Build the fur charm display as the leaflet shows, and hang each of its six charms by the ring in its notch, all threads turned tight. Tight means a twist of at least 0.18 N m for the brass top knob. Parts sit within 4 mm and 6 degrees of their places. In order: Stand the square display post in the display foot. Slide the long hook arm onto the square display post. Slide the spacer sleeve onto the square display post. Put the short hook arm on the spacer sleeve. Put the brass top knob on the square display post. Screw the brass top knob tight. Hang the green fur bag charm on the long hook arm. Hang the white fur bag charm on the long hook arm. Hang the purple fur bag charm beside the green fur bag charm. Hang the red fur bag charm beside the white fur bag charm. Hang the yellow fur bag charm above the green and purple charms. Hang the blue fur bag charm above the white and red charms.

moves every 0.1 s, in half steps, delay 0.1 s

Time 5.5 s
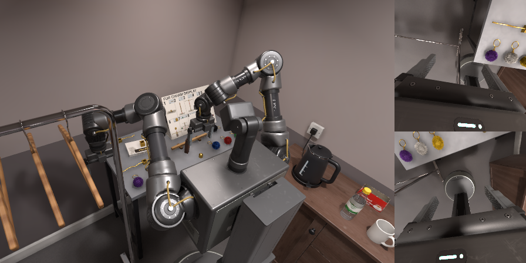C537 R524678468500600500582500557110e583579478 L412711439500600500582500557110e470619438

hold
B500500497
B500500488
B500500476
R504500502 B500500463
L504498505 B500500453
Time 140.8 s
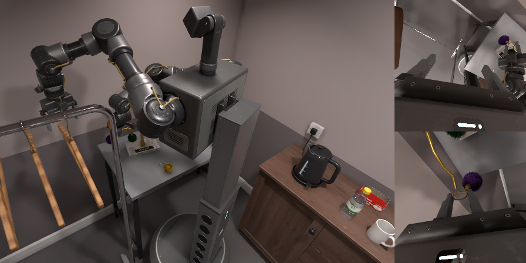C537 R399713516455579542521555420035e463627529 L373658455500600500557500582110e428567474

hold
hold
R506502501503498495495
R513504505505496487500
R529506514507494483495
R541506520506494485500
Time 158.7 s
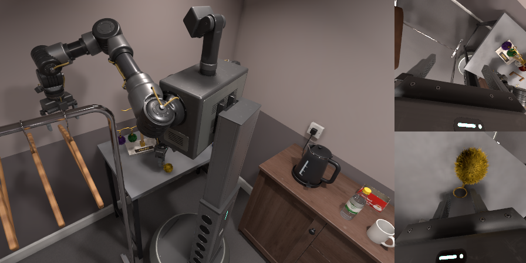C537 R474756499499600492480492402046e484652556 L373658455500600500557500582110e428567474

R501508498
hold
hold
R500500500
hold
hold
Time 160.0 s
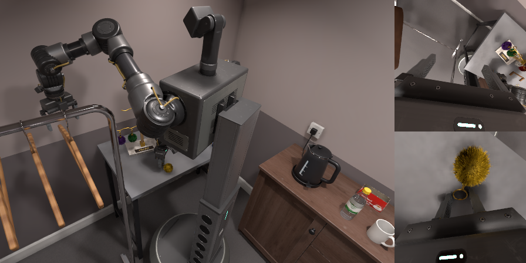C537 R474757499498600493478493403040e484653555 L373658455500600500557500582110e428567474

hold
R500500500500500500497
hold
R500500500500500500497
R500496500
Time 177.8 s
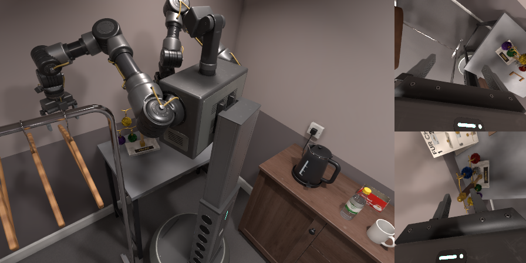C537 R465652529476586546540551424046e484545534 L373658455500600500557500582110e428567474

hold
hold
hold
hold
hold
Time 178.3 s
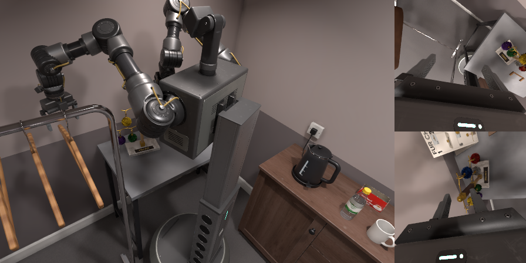C537 R465652529476586546540551424046e484545534 L373658455500600500557500582110e428567474

hold
hold
hold
hold
hold
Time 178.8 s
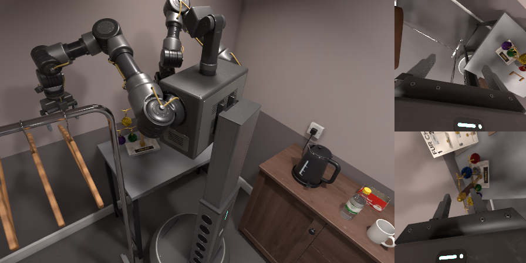C537 R466652528476586546540551424046e484545534 L373658455500600500557500582110e428567474

done
